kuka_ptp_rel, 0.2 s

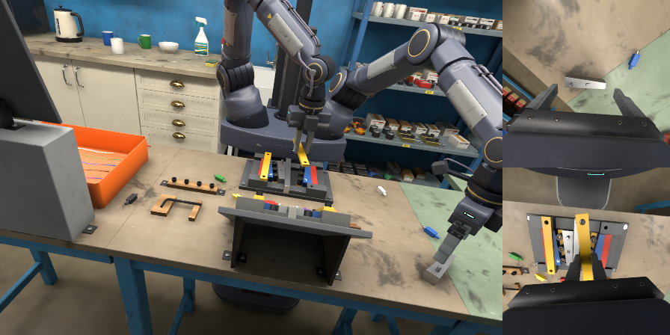R joints -36 39 12 107 -27 54 57, 333 56 112, 1 -1 -100, -18 98 -1, 20. L joints 7 51 -15 55 -8 69 33, 605 375 82, -1 0 -100, -72 69 0, 108. Torso joints 579. Base. Camera 1085 -26 487, -85 -6 -52, -14 99 10

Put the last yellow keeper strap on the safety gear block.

R: PTP_REL {A1 -2.64, A2 5.04, A3 -1.67, A4 -4.79, A5 0.84, A6 -0.66, A7 6.40}
R: GRIP(0.0)
L: PTP_REL {A1 0.58, A2 0.86, A3 -0.05, A4 -0.42, A5 0.38, A6 -0.65, A7 0.55}
